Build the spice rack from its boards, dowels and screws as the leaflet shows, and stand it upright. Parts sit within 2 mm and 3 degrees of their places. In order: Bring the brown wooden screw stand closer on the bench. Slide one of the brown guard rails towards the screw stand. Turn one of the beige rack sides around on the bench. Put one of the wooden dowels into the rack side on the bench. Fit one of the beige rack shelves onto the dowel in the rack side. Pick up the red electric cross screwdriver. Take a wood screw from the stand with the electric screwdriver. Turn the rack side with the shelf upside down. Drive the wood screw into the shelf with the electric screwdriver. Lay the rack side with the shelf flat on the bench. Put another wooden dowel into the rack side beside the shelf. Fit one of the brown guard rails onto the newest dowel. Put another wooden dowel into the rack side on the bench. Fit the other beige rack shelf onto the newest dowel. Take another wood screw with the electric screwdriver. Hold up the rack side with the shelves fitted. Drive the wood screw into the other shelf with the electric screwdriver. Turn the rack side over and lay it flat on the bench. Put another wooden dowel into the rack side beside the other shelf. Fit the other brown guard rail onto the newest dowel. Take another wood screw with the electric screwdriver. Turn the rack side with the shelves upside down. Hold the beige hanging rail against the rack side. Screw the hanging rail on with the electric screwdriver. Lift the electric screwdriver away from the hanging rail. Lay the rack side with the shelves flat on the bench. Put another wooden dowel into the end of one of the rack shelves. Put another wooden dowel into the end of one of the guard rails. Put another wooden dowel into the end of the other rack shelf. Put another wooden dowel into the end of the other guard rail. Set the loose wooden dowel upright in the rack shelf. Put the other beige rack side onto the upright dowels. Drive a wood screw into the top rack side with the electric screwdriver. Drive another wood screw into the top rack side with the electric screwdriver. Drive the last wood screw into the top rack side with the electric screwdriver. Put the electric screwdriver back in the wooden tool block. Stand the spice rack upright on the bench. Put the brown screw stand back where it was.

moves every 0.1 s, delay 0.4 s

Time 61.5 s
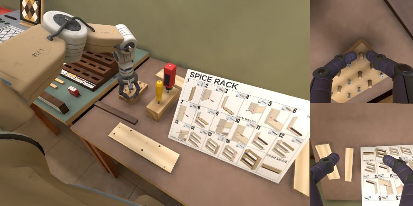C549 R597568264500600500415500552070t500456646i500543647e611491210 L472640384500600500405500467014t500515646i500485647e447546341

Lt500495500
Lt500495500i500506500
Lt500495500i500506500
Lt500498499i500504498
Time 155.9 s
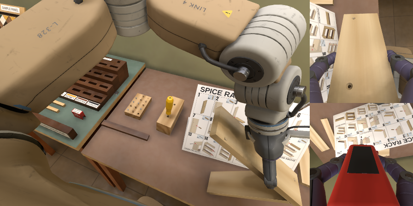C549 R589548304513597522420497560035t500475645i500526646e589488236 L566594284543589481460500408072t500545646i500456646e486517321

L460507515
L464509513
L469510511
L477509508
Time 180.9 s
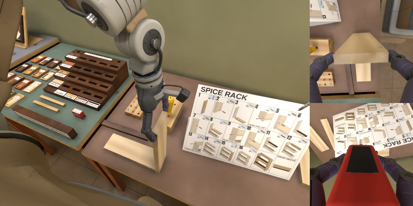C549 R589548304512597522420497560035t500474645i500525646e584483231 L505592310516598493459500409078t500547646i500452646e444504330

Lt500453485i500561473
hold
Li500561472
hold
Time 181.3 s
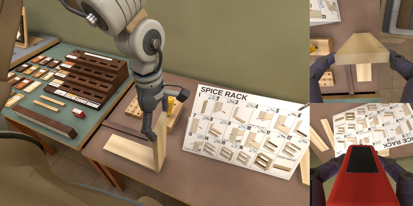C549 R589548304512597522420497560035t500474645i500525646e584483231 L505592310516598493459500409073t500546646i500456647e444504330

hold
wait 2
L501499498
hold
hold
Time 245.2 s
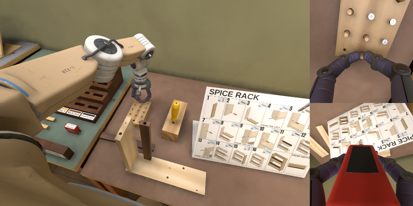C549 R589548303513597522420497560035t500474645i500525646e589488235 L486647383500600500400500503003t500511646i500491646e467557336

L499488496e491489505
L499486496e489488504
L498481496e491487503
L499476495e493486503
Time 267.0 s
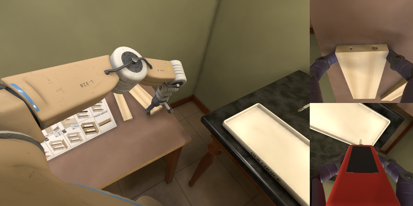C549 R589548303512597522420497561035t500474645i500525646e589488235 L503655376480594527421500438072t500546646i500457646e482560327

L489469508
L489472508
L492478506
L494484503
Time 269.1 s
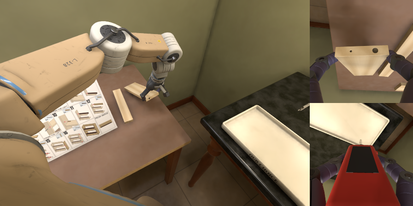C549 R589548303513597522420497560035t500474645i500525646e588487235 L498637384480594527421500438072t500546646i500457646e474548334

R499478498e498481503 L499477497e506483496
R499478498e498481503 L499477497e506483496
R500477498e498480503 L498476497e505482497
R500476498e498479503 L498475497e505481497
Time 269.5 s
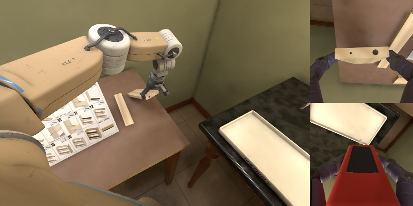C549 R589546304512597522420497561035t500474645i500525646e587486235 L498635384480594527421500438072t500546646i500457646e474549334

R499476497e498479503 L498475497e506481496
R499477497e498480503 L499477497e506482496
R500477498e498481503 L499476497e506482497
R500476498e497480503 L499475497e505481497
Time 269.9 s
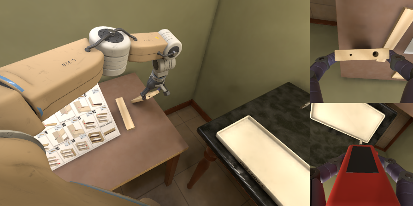C549 R589546304512597522420497561035t500474645i500525646e587486235 L498636384480594527421500438072t500546646i500457646e474550334

R500477497e498480503 L499476497e505481497
R499477497e498480503 L498476497e505482497
R499478497e498481504 L498476497e505482497
R499477498e498481504 L498477497e506482497
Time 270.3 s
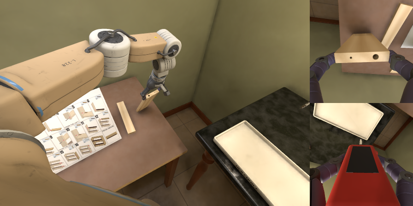C549 R589546304512597522420497561035t500474645i500525646e587487236 L498636384480594526421500439072t500546646i500457646e474551334

R500477498e498480504 L499476497e506481497
R500481497e500481503 L499479496e506483496
R500484497e503483503 L499483496e507486496
R500489497e502490504 L498489496
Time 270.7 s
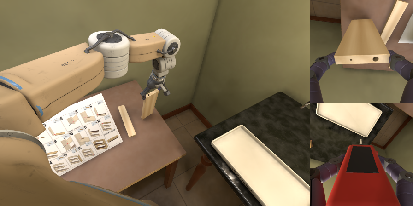C549 R589546304513597522420497561035t500474645i500525646e587486236 L498636384480594527421500439072t500546646i500457646e474552334

Re499498504
hold
R499498498
hold
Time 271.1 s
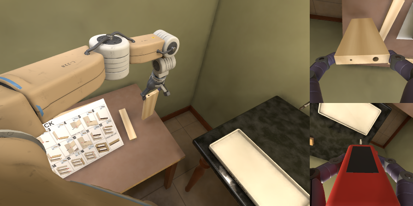C549 R589548304513597522420497560035t500474645i500525646e589488236 L498638384480594526421500439072t500546646i500457646e474555333

L499496497
hold
L499496496500499500500
L498495494500498500500
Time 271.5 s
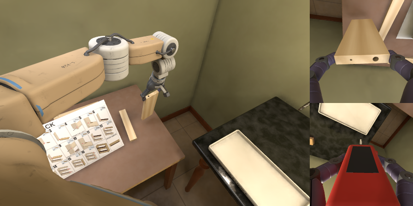C549 R589548304513597522420497560035t500474645i500525646e589488236 L498638384480594527421500439072t500546646i500457646e473555333

L498492491499497498500
L497489489498496497500
L495485486496493495500e489484507
L494483481495491494500e485477509
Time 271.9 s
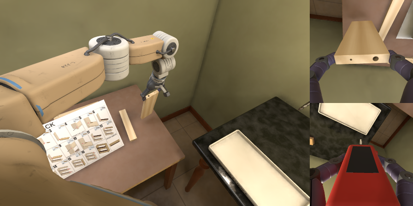C549 R589548304513597522420497560035t500474645i500525646e589488236 L498637384480594526422500438072t500546646i500457646e474555333

L492479477494489494500e480476508
L492478475492488493500e479477507
Re498501503 L492477474492487492500e476478506
L492477475492487492500e475480505
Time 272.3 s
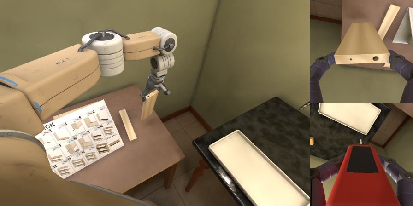C549 R589548304512597522420497560035t500474645i500525646e589488236 L498633380483596521427502432072t500546646i500457646e467549337

L494479479494489493500e479484503
L495484482494491495500e485487501
L497486486495493496500e490489500
L498490489497496497500e493494500
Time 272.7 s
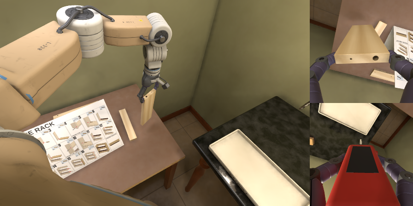C549 R589548304513597522420497560035t500474645i500525646e588488236 L495624370491599509440502420072t500546646i500457646e454539340

L499492492498497498500e496496500
Le500496500
L500497497
hold
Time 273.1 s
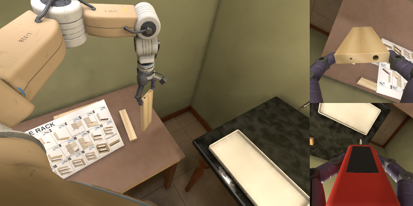C549 R589548304513597522420497560035t500474645i500525646e589488236 L493619364498600502451500413072t500546646i500457646e448535341

hold
hold
hold
L500498498500500499500
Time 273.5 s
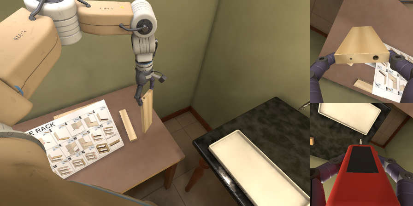C549 R589548304513597522420497560035t500474645i500525646e589488236 L493618363499600500452500412072t500546646i500457646e447534341

hold
L500497497500500500500
hold
hold
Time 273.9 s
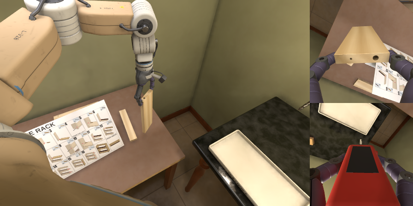C549 R589548304513597522420497560035t500474645i500525646e589488236 L493618363499600500452500412072t500546646i500457646e447535341

hold
L500498498 B498500503
B494501511
B488503523
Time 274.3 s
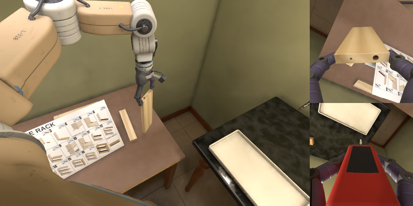C549 R589548304513597522420497561035t500474645i500525646e589488236 L493618362500600500452500412072t500546646i500457646e447534341

B482505535
B476506545
B471507555
B467507563
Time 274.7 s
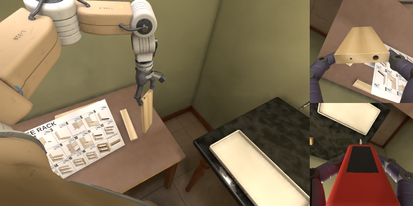C549 R589548304512597522420497561035t500474645i500525646e587488235 L493618362499600500452500412072t500546646i500457646e443534339

L500498498 B463508570
B460509576
B458509579
B458508579
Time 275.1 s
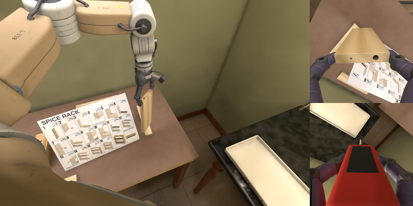C549 R589548304513597522420497560035t500474645i500525646e587488236 L493617362500600500452500412072t500546646i500457646e442534338

B458508580
B460508576
B462508571
B466508565
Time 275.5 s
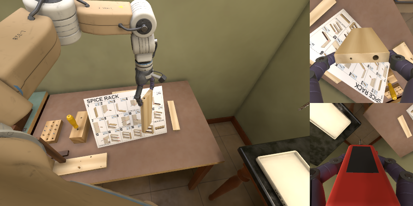C549 R589548304513597522420497560035t500474645i500525646e587488236 L493618362500600500452500412072t500546646i500457646e441534337

B469507559
B474506550
B479505538
B485504528
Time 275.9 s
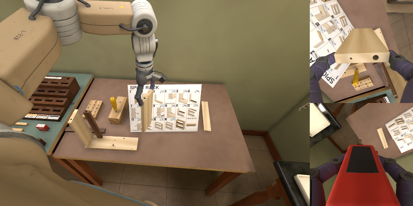C549 R590548304513597522420497561035t500474645i500525646e588489237 L494618363500600500452500412072t500546646i500457646e444534339

B492502516
hold
hold
hold
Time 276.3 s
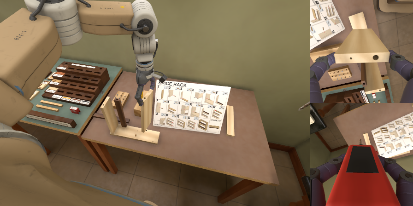C549 R590548304513597522420497561035t500474645i500525646e589489237 L494618363500600500452500412072t500546646i500457646e447535340

hold
hold
hold
hold
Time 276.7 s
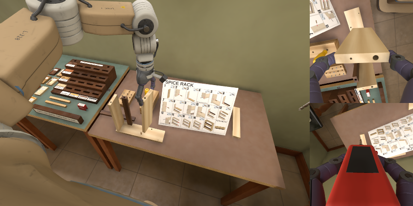C549 R590548305512597522420497561035t500474645i500525646e589489236 L494618363499600500452500412072t500546646i500457646e447535341

hold
L500499499
R500498497 L498500500500499500500
L496503501500498500500e502499500
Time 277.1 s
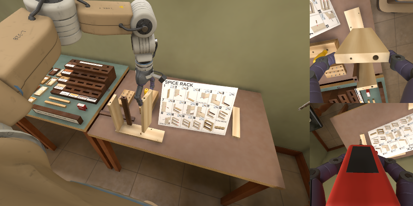C549 R589548304513597522420497561035t500474645i500525646e589488236 L493618363500600500452500412072t500546646i500457646e447534341

L494506503501497500500e502499500
L492509507501495500500e502500500
L490513510500494500500e502503500
L489515511501494500500e504506500
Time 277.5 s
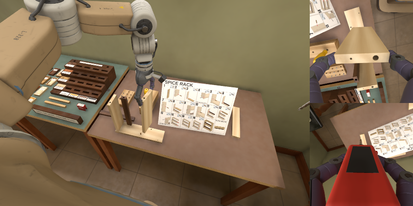C549 R589548304513597522420497561035t500474645i500525646e589488236 L492618363499600500453500412072t500546646i500457646e446535341

L488515511501493500500
L488514511501493500500
L489513509501494500500
L493509507501496500500
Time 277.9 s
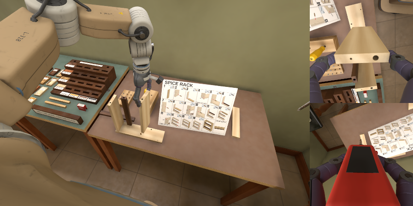C549 R589548304513597522420497560035t500474645i500525646e589488236 L489624367499600500460500408072t500546646i500457646e446536341

L495506504500497500500
L497503501500498500500
L498500500
hold
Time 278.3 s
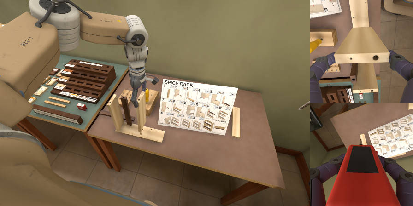C549 R589548304513597522420497560035t500474645i500525646e589488236 L484631372499600501468500405072t500546646i500457646e446540341

L500498498
hold
hold
L500498497
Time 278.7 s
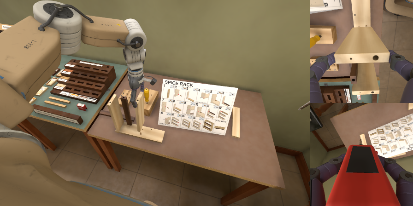C549 R589548304513597522420497560035t500474645i500525646e589488236 L483633374499600501471500404072t500546646i500457646e446541341

L500500497
L499503497500499499500
L498506497500499498500
L497508497500499498500
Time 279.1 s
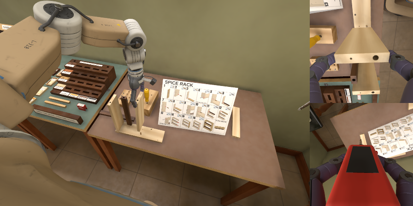C549 R589548304513597522420497560035t500474645i500525646e589488236 L483633374499600501471500404072t500546646i500457646e446541341

L497509498500499498500
L497508498500499498500
L498506497500500498500
L499503497500500498500
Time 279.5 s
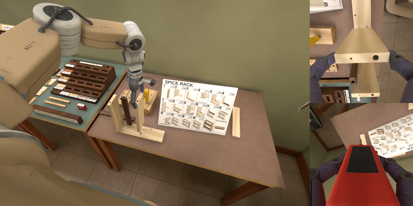C549 R589548304513597522420497560035t500474645i500525646e589488236 L483636374501600501472501404072t500546646i500457646e444543342

hold
L500499498
hold
hold
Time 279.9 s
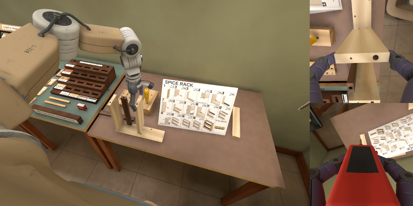C549 R589548304513597522420497560035t500474645i500525646e589488236 L482640374504600500472501404072t500546646i500457646e442545341

hold
hold
hold
L500498497
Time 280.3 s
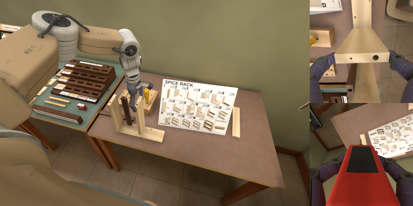C549 R589548304513597522420497560035t500474645i500525646e589488236 L482640374504600500473501404072t500546646i500457646e442546342

hold
L500499497
hold
L500498497
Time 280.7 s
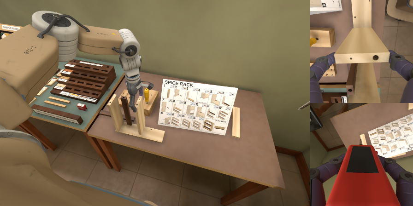C549 R589548304513597522420497561035t500474645i500525646e589488236 L482640374504600500473501404072t500546646i500457646e442546342

hold
hold
hold
L500498497
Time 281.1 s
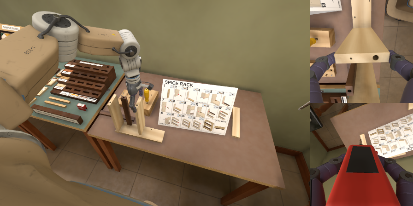C549 R589548304513597522420497560035t500474645i500525646e589488236 L482641373504600500473501404072t500546646i500457646e442546341

L500499497
hold
L500499498
L500500498
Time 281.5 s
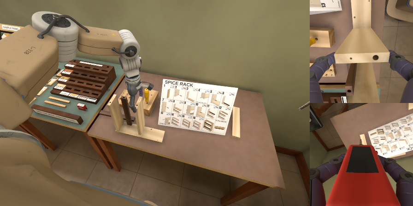C549 R589548304513597522420497560035t500474645i500525646e589488236 L482641373504600500473501404072t500546646i500457646e441546342

L500502498
L500502498
L500502497
L500503497
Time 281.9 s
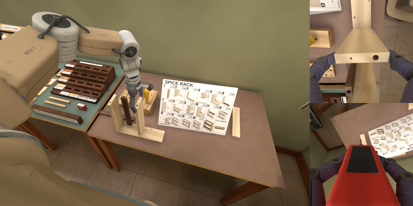C549 R589548304513597522420497560035t500474645i500525646e589488236 L482642373504600500473501404072t500546646i500457646e442546341

L500503498
L500502498
hold
L500500497500500500500
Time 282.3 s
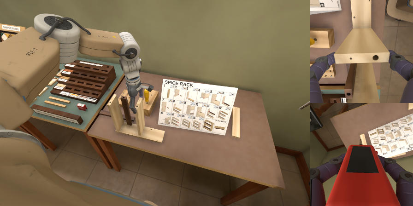C549 R589548304513597522420497560035t500474645i500525646e589488236 L482643373504600500473501404072t500546646i500457646e442547342

hold
L500498498
hold
hold
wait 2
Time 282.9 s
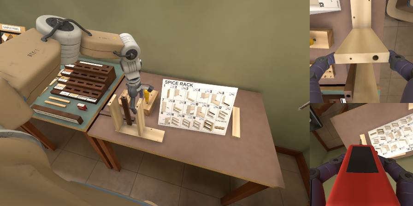C549 R589548304513597522420497560035t500474645i500525646e589488236 L482644374504600500473501404072t500546646i500457646e442548341

hold
L500498498
hold
Lt500458488i500560474
Lt500479497i500532494
Lt500501500i500500501
Lt500502500i500498500
Lt500504500i500496500
Lt500506500i500494500
hold
Lt500502501
Li500499500
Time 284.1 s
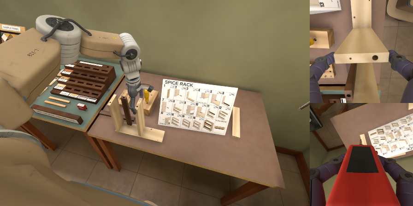C549 R589548304513597522420497560035t500474645i500525646e589488236 L482644374505600500473501404079t500548645i500453647e442548341

hold
Lt500499500
hold
hold
L502505497500500502500
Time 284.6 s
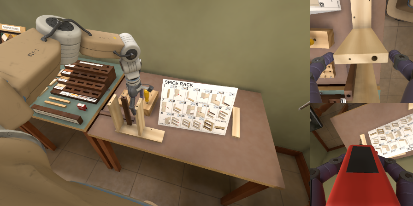C549 R589548304513597522420497560035t500474645i500525646e589488236 L482644374504600500473501404086t500552646i500449647e442548341

L503513496500500504500
L503517496500500504500
L501517497
L500515498
L499512498501500500500
L500506498
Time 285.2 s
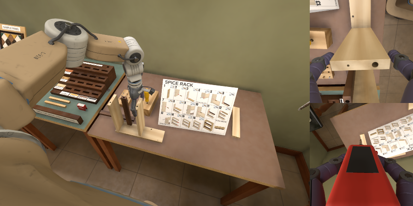C549 R589548304513597522420497560035t500474645i500525646e589488236 L482649373500600499473499404086t500551646i500449647e448551341

hold
hold
hold
L500501497
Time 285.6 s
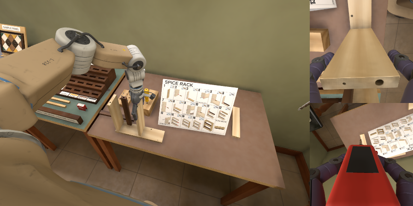C549 R589548304513597522420497560035t500474645i500525646e589488236 L482655373500600500473500404086t500551646i500449647e449555340

L500504497
L500506498
L499506498
L499507497i500501500
L499508497t500497500i500506500
L499508497t500494500i500510500
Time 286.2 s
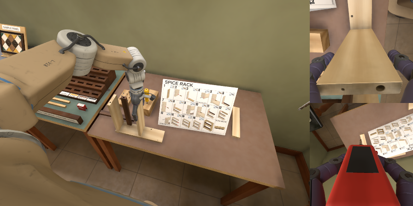C549 R589548304513597522420497560035t500474645i500525646e589488236 L483657373500600500473500404086t500551646i500448647e450557340

L499509497
L499510497
L498510497i500505501
L498509497
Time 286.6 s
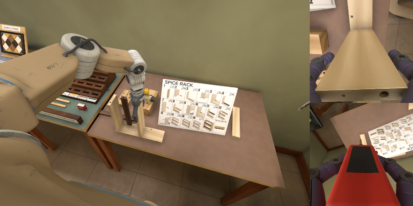C549 R589548304513597522420497560035t500474645i500525646e588488236 L483659374500600500473500404086t500551646i500449646e451559340

Lt500498501i500502501
Lt500499501i500501501
Lt500500501i500501501
L498507496t500499500i500501500
